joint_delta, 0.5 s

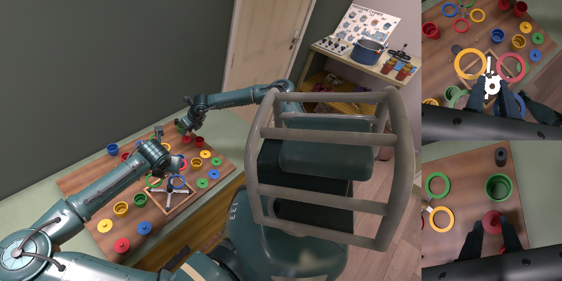R joints 103 39 -121 83 -91 53 46, 602 -243 77, 35 2 -94, 0 -100 -2, 28. L joints 101 36 -89 121 84 -66 -145, 417 15 208, 31 -40 -86, -81 -59 -1, 21. Torso joints 432. Base. Camera 5 315 849, 44 -55 -71, -71 -70 9

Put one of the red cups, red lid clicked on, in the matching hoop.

R500500500501500500501500 L493460497460489502506492 B500500500
